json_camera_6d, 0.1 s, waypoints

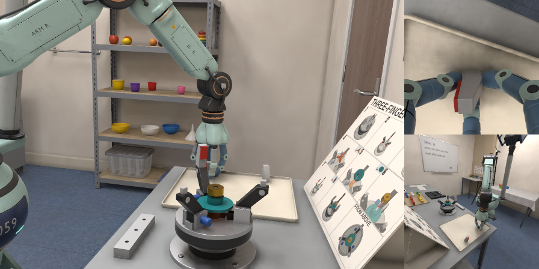R 23 109 1042, -4 97 24, 93 12 -35, 16, tips 0 -20 147, 18 10 147, -6 4 147. Base. Camera 372, 4 -97 -24
{"arm": {"position": [0.023, 0.109, 1.042], "rotation": [0.364, -0.210, 0.907, 0.931, 0.119, -0.346], "gripper": 0.016, "thumb": [0.000, -0.020, 0.147], "index": [0.018, 0.010, 0.147], "middle": [-0.006, 0.004, 0.147]}, "base": [0.000, 0.000, 0.000]}

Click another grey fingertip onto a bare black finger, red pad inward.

{"arm": {"position": [0.023, 0.109, 1.042], "rotation": [0.356, -0.211, 0.910, 0.933, 0.126, -0.336], "gripper": 0.000, "thumb": [0.000, -0.011, 0.143], "index": [0.005, 0.002, 0.141], "middle": [0.004, -0.002, 0.139]}, "base": [0.000, 0.000, 0.000]}
